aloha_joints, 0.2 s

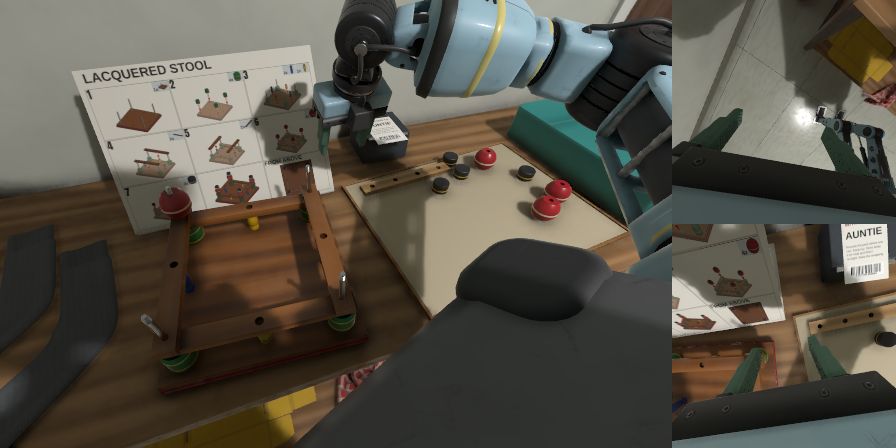R joints 129 62 -91 103 -100 86 58, 565 -368 161, 30 -9 -95, -28 -96 0, 65. L joints -16 72 69 118 89 -115 12, 303 547 156, 0 0 -100, 0 -100 0, 110. Torso joints 367. Base. Head -39 47. Camera 191 -50 468, 53 -43 -73, -63 -78 0
[-0.280, 1.255, 1.206, 2.060, 1.548, -2.001, 0.213, 1.00, 2.253, 1.074, -1.593, 1.795, -1.738, 1.497, 1.007, 0.59, 0.367, 0.000, 0.000, 0.000, -0.679, 0.819]

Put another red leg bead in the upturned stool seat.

[-0.281, 1.256, 1.205, 2.060, 1.547, -2.001, 0.214, 1.00, 2.229, 1.199, -1.584, 1.803, -1.746, 1.476, 0.903, 0.59, 0.367, 0.000, 0.000, 0.000, -0.678, 0.819]
